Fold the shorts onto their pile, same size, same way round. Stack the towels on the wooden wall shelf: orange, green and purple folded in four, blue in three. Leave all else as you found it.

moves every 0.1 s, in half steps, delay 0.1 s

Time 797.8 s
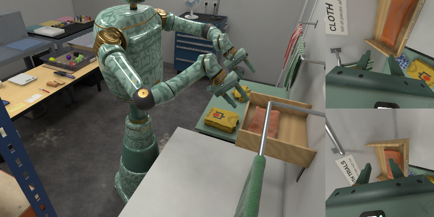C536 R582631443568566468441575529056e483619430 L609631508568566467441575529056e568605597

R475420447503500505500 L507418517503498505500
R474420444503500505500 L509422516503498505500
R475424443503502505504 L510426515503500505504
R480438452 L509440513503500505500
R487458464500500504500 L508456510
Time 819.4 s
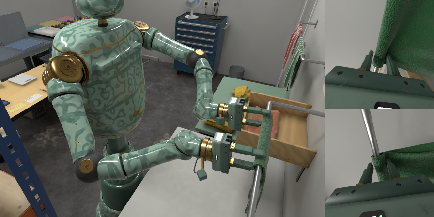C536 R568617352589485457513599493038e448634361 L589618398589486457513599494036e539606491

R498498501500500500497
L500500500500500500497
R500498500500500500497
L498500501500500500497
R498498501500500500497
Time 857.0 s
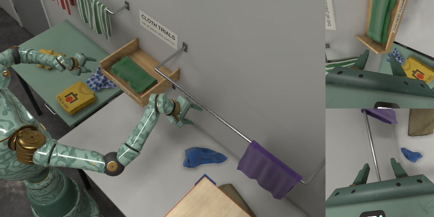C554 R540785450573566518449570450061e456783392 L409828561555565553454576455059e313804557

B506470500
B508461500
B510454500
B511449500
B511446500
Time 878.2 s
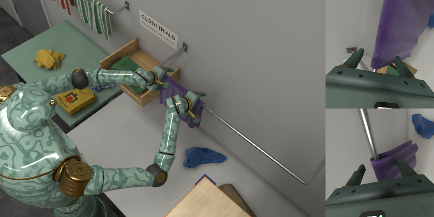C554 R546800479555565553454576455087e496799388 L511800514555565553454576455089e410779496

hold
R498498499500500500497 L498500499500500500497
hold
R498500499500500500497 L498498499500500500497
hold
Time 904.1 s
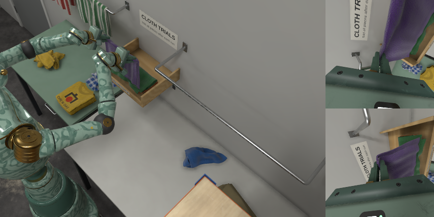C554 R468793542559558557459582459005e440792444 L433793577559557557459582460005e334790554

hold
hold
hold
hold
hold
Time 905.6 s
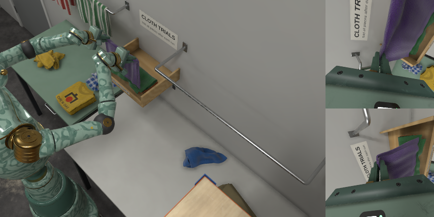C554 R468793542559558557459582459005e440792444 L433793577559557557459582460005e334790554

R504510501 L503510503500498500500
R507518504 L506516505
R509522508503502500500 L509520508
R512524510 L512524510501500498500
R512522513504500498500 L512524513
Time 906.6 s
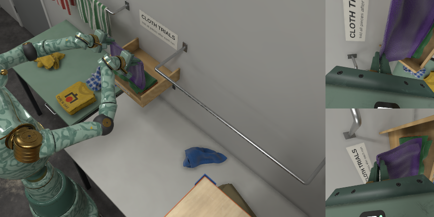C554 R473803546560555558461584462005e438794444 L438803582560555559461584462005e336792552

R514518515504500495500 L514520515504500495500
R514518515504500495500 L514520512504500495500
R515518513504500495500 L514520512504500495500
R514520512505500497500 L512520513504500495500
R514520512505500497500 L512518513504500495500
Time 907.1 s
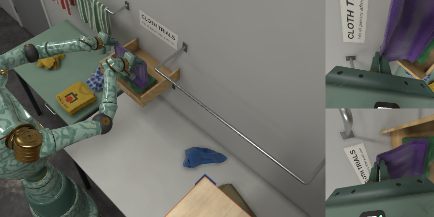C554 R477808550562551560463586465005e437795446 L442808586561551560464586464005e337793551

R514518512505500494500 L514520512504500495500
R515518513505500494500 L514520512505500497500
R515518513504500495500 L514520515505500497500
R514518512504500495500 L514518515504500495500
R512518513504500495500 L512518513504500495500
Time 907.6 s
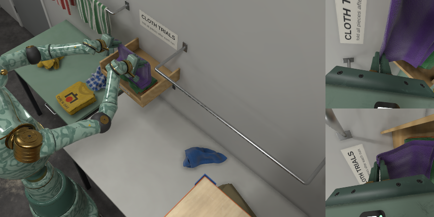C554 R481814554564546561466589468005e435796448 L446814590563547562467589468005e340794548

R512520513504500495500 L512520513504500495500
R515518513504500495500 L512520513504500495500
R514518512504500495500 L514518512504500495500
R511514509504500495500 L509514511
R508510507 L506510505503500497500
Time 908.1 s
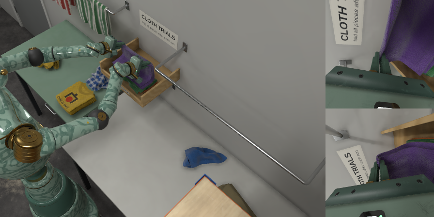C554 R485819558565542563470591471005e432796452 L450819594565542564470591470005e343795545

R503504503 L502504501
R500498500501500498500 L499502502
hold
hold
hold
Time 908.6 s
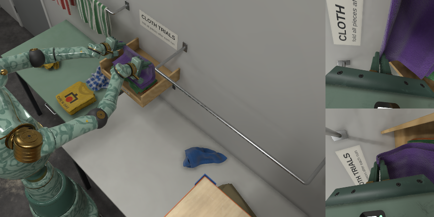C554 R486820559566541563471591472005e431796453 L451821595565541564471591471005e345795544

hold
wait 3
R503502503 L502502501
R506508505501500498500 L506506505503502500500
R506516505 L506514505
R503522505503498500500 L504520501
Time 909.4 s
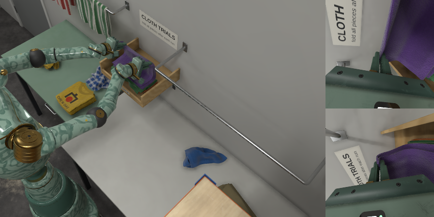C554 R487822560566540564471592472005e430795454 L452822596566540564471592472005e345794543

R494522498502500501500 L497522495
R486522488499500502500 L486520488499500502500
R483520483497500503500 L480520483497500503500
R482520481496500505500 L480520483496500502500
R482520481496500505500 L483520483496500505500
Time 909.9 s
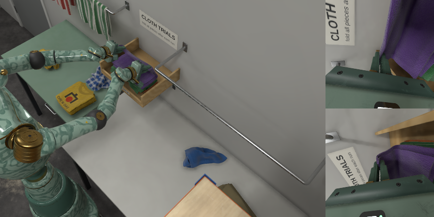C554 R485828558565542563469591471005e430798453 L450828593565542563470591471005e344797543

R482522481496500505500 L483520483496500505500
R482522484496500505500 L483522483496500505500
R482522484495500503500 L482522484496500505500
R482522484495500503500 L482520484496500505500
R482522484496500505500 L483522483493500505500
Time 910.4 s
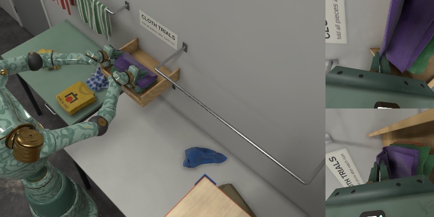C554 R480834553563547561466588467005e431803448 L445833589563547562466588468005e339802545

R485524484495500506500 L485524484493500505500
R485524484495500506500 L486526485495500506500
R486526485495500506500e506506490 L486526485495500506500
R485526487495500506500 L485526487495500506500
R486526488495500506500 L486526488495500506500e493504502
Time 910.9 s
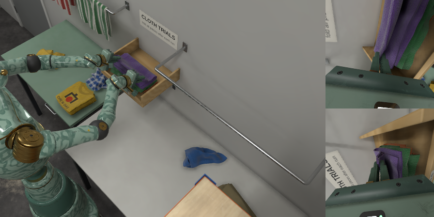C554 R476840550561552559462585464005e432806445 L442840585561553559462585463005e336805545

R488528490495500506500 L489526488495500506500
R492524491496500505500 L491522492495500506500
R495516493496500505500 L494518495
R498508496 L497508497
hold
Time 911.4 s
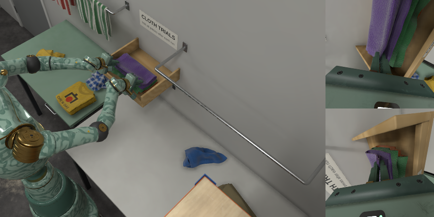C554 R474846548559557557458582461005e431808444 L439846583559557557459582461005e335807545

hold
hold
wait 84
R496500499498500499490 L498500499497500500490
R496500499498500499511 L498500499498500499511
R497498500 L500498500
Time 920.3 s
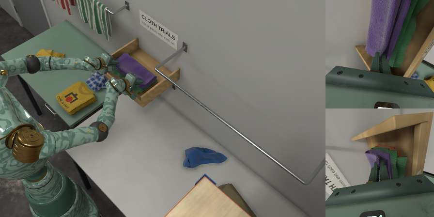C554 R474846548559557557459582460005e431808444 L439846583559557557459582460005e335807545

R500494500500500500506 L502496501500500500507
R500492500 L500492500
R498492499 L498490499
R498492499
R498496499
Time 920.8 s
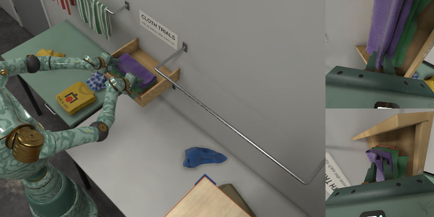C554 R474845548559557557459582460020e431808444 L440845583559557557459582460020e335807545

R497498495 L495498496
R492500491 L491498492
R485498487 L488498487
R480498483 L483496483
R480494483 L482494481
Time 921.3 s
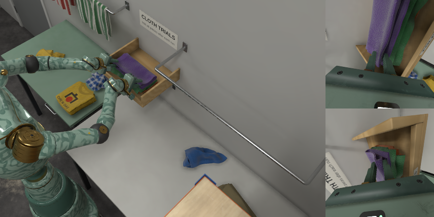C554 R472845546559557557459582460020e432809442 L438845582559557557459582460020e333808546

R482494481 L480492483
R485492487 L486492485
R488492490500500500504 L489492488500500500504
R485482484 L483482486
R475472473500500500506 L474472475500500500506
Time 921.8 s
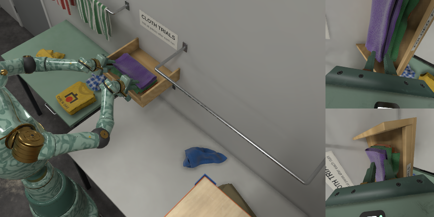C554 R468843542559557557459582460024e433811438 L434843578559557557459582460024e329810547

R460462455 L458462460
R454460437499500502504 L444458449500498500504e458512514
R467470431499502507500 L443464453
R486486437500506516500 L452478464
R501504453502512525500 L467490480
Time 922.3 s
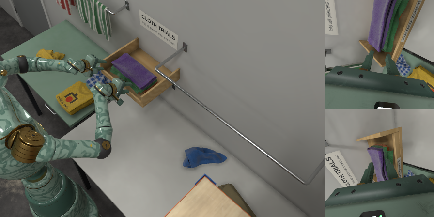C554 R460834528558559557456581461034e436815427 L421834567559557557460582460035e320813550

R506516468501516533504 L479496490500500503503
R508522475501516535500 L485498495
R507524477503516537500 L485498495500500500500
R508524475504516535500 L487498494
R508522475502516534500 L487496494
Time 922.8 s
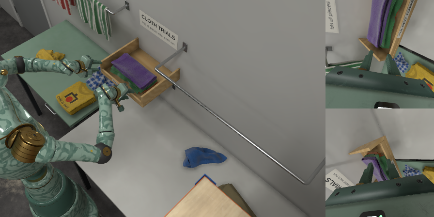C554 R461839520545573551429564470038e436816421 L416833565559557557459582460038e315815551

R508520475502518534500 L487496494
R506518478504520530500 L487496494500500500503
R503510487503512518500 L490498496
hold
hold
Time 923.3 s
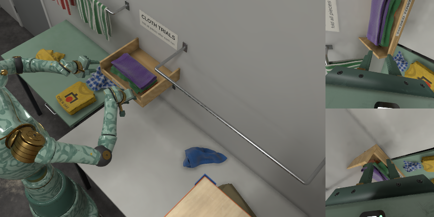C554 R463844515533581548413546482038e436817419 L414832564559557557459582460041e313815551

R498498499500500500500
hold
hold
R500500500
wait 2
R502506491502508513500 L494498498
R504514483503518527500 L488496495
R507516477504522532500 L485496493
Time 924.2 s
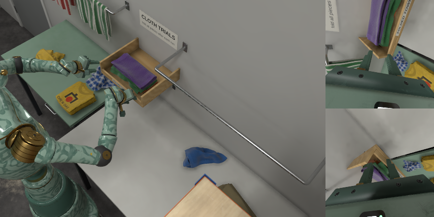C554 R463844515531582548411543484038e436817418 L413832564559557557459582460041e313815551

R508514478505522531500 L485498493
R510514479505522531500 L484498494
R510512482505522531500 L484496494
R512510484506524529500 L487496494
R512510484506526527500 L487496494
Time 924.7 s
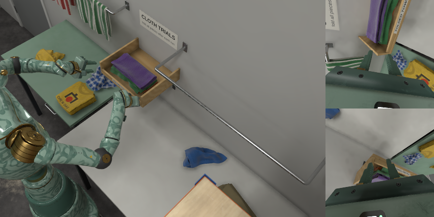C554 R465848509515587547401514506038e436818415 L409831562559557557459582460041e309816551

R512510484505526528500 L487496494
R513508485506524529500 L485498495
R513508485508524528500 L485498495
R513506485506524527500 L485496495
R513504485506526527500 L485496493
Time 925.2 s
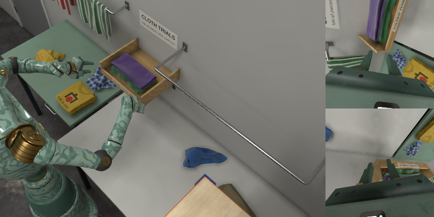C554 R468851506505587549404490527038e436818413 L406831561559557557459582460041e307817552

R516504485508526528500 L485498493
R517504486509526526500 L487498494
R519504487507526525500 L487496494
R520504489507528525500 L487496494
R522502490507528525500 L487498494
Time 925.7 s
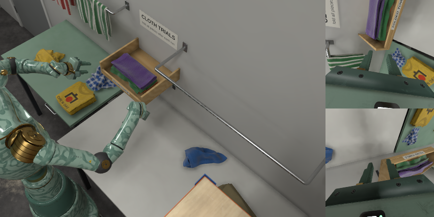C554 R473852502496583556420464548038e437818411 L402830559559557557459582460041e304818552

R523500488507526525500 L485498495
R525500490509526526500 L485496495
R525498490509528526500 L487496494
R525496487509528523500 L488498495
R529496485509528523500 L487498494
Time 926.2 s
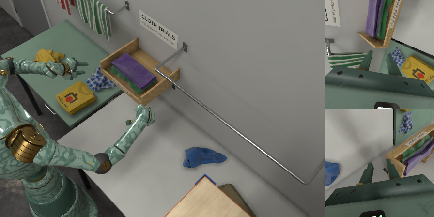C554 R479853499491578562443445561038e437818410 L399829558559557557459582460041e302818552

R529496485510528525500 L487496494
R530494487512528523500 L487496494
R532494485512528523500 L485496495
R533494484510528522500 L487498494
R532494485510526522500 L488498495
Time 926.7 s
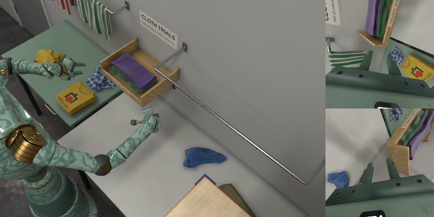C554 R487852495492569572476429566038e437818408 L395829556559557557459582460041e299819552

R526494485507522519500 L490498496
R519494490507516514500 L491498498
R510496495503510505500
R503500497500504503500
hold
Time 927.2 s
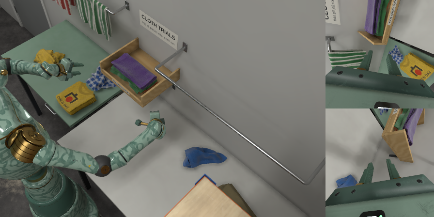C554 R493851493495564576495423564038e438817407 L393828556559558557459582460041e298819552

hold
R499500502
R499504502 L498504499
R500512500e500514500 L498512499e500516497
R498522499e501524498 L498522499e501534493
R498532499e503534497 L500532500e502546491
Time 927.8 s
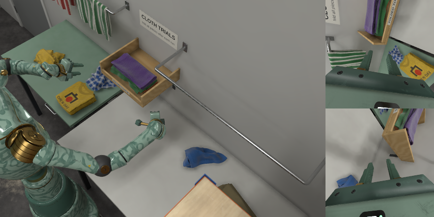C554 R493852493495564576495424564038e438818407 L393830556559557557459582460041e297820551

R500538500e503538497 L500538500e501552490
R500546500e503544497 L500548500e501556490
R500554500e501546498 L500554500e498558490
R500552500e501546498 L500552500e498556490
R498546499e503544497 L498546499e501552493
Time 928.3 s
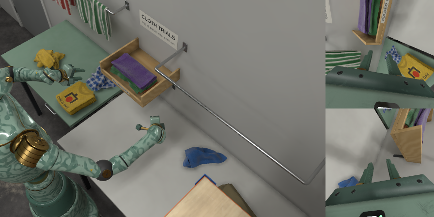C554 R493864493495564576495424564038e438828407 L393841556559558557459582460041e297833549

R498540499e503542497 L498540499e501550496
R498538499e503542497 L498538499e503550497
R500540500e503542497 L500540500e503550497
R499544502e503544497 L500544500e501552496
R499542502e503544497 L500542500e502552494
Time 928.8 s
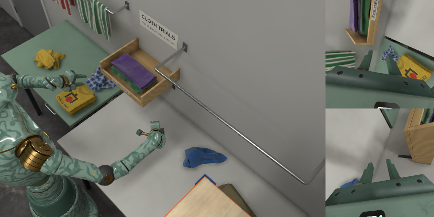C554 R493875493495565576496424564038e439840406 L393852556559557557459582460041e298847548

R498544499e503544497 L498542499e501550496
R498542499e503542497 L498542499e503548497
R498540499e504542495 L500542500e503548497
R500538500e505542497 L500540500e504550495
R500542500e505542497 L500542500e504552495
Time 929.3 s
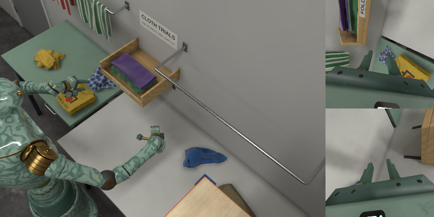C554 R493887493495565576496424564038e439851405 L394864556559557557459582460041e298860546

R500540500e505542497 L498540499e504550495
R500540500e505542497 L498540499e503550497
R497542500e505544497 L500542500500500500500e504550495
R497540500e504544495 L500540500e505552497
R498540499e507544495 L500542500e504552495
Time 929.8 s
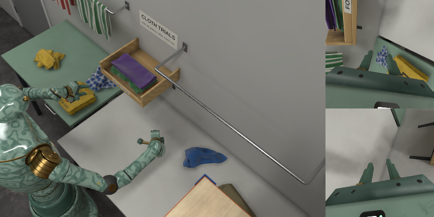C554 R493898493495565576495424564038e441863404 L394875556559557557459582460041e299873545

R500540500e507542495 L498542499e504552495
R498542499e507542495 L497540500e504552495
R498542499e507542495 L499540502e505554494
R498542499e507542495 L500542500e505556491
R500540500e508540494 L500542497e506556490
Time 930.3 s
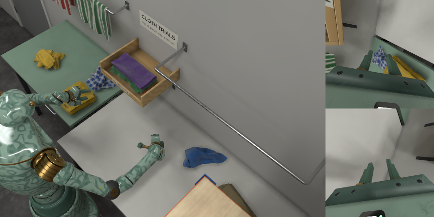C554 R493909493495565576495424564038e442874402 L393886556559558557459582460041e299887544

R500534500e509538492 L498536499e508556491
R497528500e512536489 L498528499e514556491
R497518500e511524491 L500518500e513544488
Re507510495 L500508500e506526487
Le501508490
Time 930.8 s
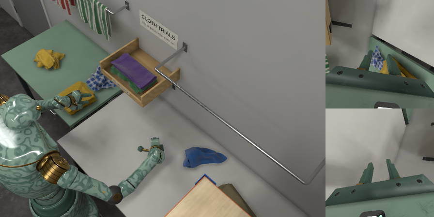C554 R492917493495565576495424565038e444883399 L394894556559558557459582460041e302901541

hold
hold
hold
hold
B501497500
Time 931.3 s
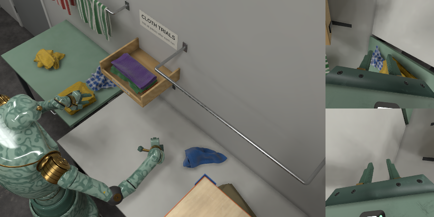C554 R493917493495564576495424564038e444883399 L394895556559557557459582460041e302902540

B502489500
B503479500
R504502495 B505469500
B506459500
B508451500
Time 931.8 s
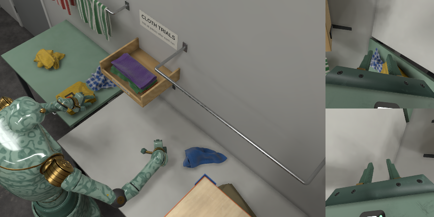C554 R499917488495565576495424564038e451883394 L399895551559557557459582460041e308902535

B509445500
B509442500
B509440500
L498498499 B510440500
B510441500
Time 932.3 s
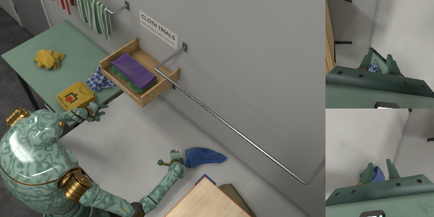C554 R522917471495565576495424564038e474883377 L423895534559557557459582460041e331902518

B509445501
B507451501
B506459500
B505469499
B504479500
